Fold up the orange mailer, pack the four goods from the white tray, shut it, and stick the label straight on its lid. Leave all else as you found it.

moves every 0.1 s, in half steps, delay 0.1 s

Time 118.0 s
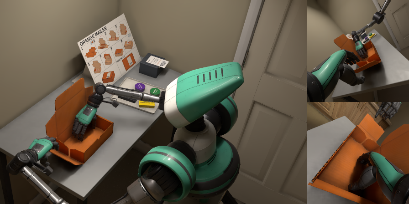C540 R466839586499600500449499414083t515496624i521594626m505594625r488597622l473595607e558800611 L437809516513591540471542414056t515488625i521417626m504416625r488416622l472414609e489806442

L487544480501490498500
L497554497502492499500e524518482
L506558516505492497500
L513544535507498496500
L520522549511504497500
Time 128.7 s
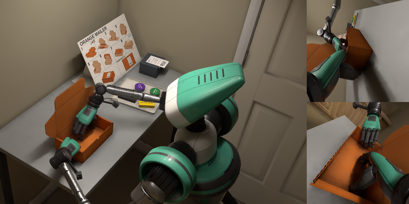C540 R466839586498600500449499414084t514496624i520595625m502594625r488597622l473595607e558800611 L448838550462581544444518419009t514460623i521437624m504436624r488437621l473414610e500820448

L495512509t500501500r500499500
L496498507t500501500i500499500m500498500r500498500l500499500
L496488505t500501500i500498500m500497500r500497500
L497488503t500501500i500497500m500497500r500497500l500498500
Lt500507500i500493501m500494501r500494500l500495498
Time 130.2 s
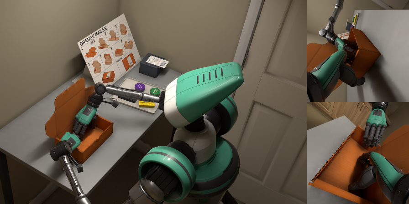C540 R467839587500600501449500414065t515507625i521585626m504588625r488588622l473590609e558800611 L448829550466587535447513416057t514489624i521417625m504417625r488416621l473403606e494816450

R500442500498502499500t502535494i500483498m500490499r500496500l500496500 L496452505476498473500l500502501
R501418498t502525490i500479495m500480498r500491500l500490500 L499450502478498473500l500503501
R507426504t499491502i501500500m500500501r500499500l500493501 L499454487487494473500l500504502
R507460506501500502500t498485505i501500502m500499502r500497500l500498500 L498474485l500504502
R503490503m500499502r500493500l500495500 Ll500504501
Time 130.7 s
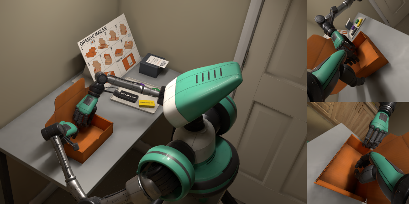C540 R467823587499600500448500414024t516533623i521568625m504577625r488583622l473582610e557795614 L448818549485597520453511413057t514489624i521417625m504417625r488416621l473408608e485808458

Rm500492500r500488500l500490499 Ll500504501
Rt500504499i500497499m500499499r500487500l500489500
R503490503499500502500t500499500i500499500m500498500r500499500l500501500 L500490492501498496500l500503500
R511470507t500502500i500499500m500499500r500497500l500499500 L497474474504492487500
R524464519502498509500t501508498i499495499m500495499r500497500l500497500 L493464450510484480500l500502500
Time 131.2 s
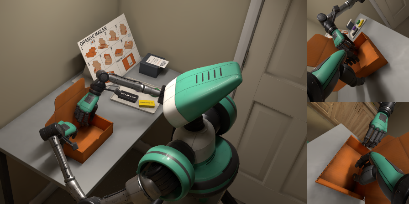C540 R468820588497600500448499415025t515528624i521566625m504571625r488572622l473575609e558794615 L448815546489597521456514412057t514489624i521417625m504417625r488416621l473414609e485807457

R538476542503496519500t502517495i499491498m500494499 L486464423523476477500
R547496555503496528500t500497500i500502500m500497500 L484466406531470477500
R544514550504494532500 L483466402533470478500
R534528536507494533500 L483468402533470478500
R517542519511496536500 L482470402535468479500
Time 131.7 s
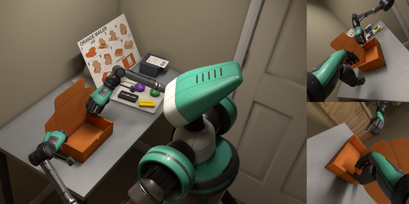C540 R477819600472596504453490412023t515529624i521566625m504567625r488568622l473570609e578800623 L444805524499589546485546412057t514489624i521417625m504417625r488416621l473414609e497813437

R507554506510496538500 L484476421528474481500
R502558501508496538500 L493488459513488489500
R501556502507496533500
R499550504504496524500
R499536504502496515500
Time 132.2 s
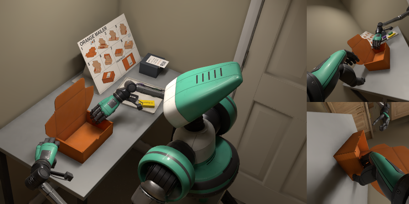C540 R477833601443582510461484409024t515528624i521567625m504567625r488568622l473570609e593810620 L442801514500582557500557418057t514489624i521417625m504417625r488416621l473414609e504816432

R499516502
R501504498
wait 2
R500500500
hold
R502498499 L502498499
